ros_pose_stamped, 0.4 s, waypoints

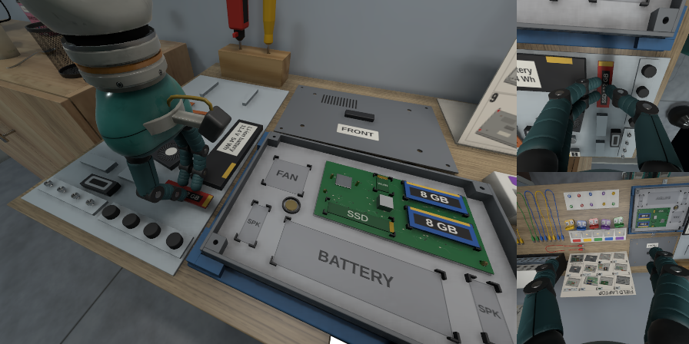R 397 -388 485, 0 0 -100, 0 100 0, 126, tips 0 -75 146, 12 74 147, -12 74 147. L 290 186 25, 0 0 -100, -100 0 0, 4, tips 0 11 146, 12 -10 148, -12 -10 147. Base. Head 22 49. Camera 179 29 237, 61 24 -75, 37 -93 0
right_pose: {position: {x: 0.3975, y: -0.3881, z: 0.4845}, orientation: {x: 0.001, y: 1.000, z: 0.000, w: 0.001}}
right_gripper: {position: 0.1261}
right_thumb: {thumb_x: 0.0000, thumb_y: -0.0749, thumb_z: 0.1456}
right_index: {index_x: 0.0115, index_y: 0.0736, index_z: 0.1467}
right_middle: {middle_x: -0.0115, middle_y: 0.0736, middle_z: 0.1467}
left_pose: {position: {x: 0.2899, y: 0.1857, z: 0.0246}, orientation: {x: -0.706, y: 0.708, z: 0.001, w: 0.000}}
left_gripper: {position: 0.0044}
left_thumb: {thumb_x: 0.0000, thumb_y: 0.0114, thumb_z: 0.1464}
left_index: {index_x: 0.0115, index_y: -0.0100, index_z: 0.1477}
left_middle: {middle_x: -0.0115, middle_y: -0.0102, middle_z: 0.1474}
base: {forward: 0.0000, left: 0.0000, turn_left: 0.000}
head: {pan: 0.379, tilt: 0.851}

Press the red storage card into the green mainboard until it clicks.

right_pose: {position: {x: 0.3976, y: -0.3880, z: 0.4845}, orientation: {x: 0.001, y: 1.000, z: 0.001, w: 0.002}}
left_pose: {position: {x: 0.2895, y: 0.1859, z: 0.0232}, orientation: {x: -0.707, y: 0.708, z: 0.002, w: 0.000}}
left_gripper: {position: 0.0000}
left_thumb: {thumb_x: 0.0000, thumb_y: -0.0001, thumb_z: 0.1409}
left_index: {index_x: 0.0115, index_y: -0.0016, index_z: 0.1438}
left_middle: {middle_x: -0.0115, middle_y: -0.0021, middle_z: 0.1435}
base: {forward: 0.0001, left: 0.0000, turn_left: 0.000}
